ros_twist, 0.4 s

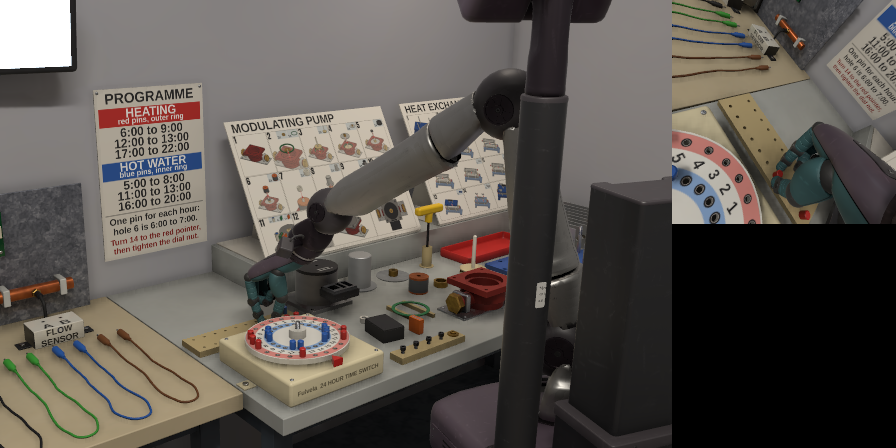R 429 342 28, 0 0 -100, 73 68 0, 1, tips 15 35 125, 16 57 126, 6 44 74, -10 40 66, -21 39 59. Base. Camera -823 703 585, 89 -35 -28, -36 -93 1

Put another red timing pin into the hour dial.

twist: {linear: {x: 0.000, y: 0.001, z: 0.016}, angular: {x: 0.00, y: 0.00, z: 0.00}}
gripper: {position: 0.000}
thumb: {thumb_x: 0.003, thumb_y: 0.024, thumb_z: -0.007}
index: {index_x: 0.004, index_y: -0.023, index_z: -0.009}
middle: {middle_x: 0.000, middle_y: 0.000, middle_z: -0.012}
ring: {ring_x: 0.000, ring_y: 0.000, ring_z: -0.010}
little: {little_x: 0.002, little_y: 0.002, little_z: -0.011}
cmd_vel: {linear: {x: 0.000, y: 0.000}, angular: {z: 0.000}}
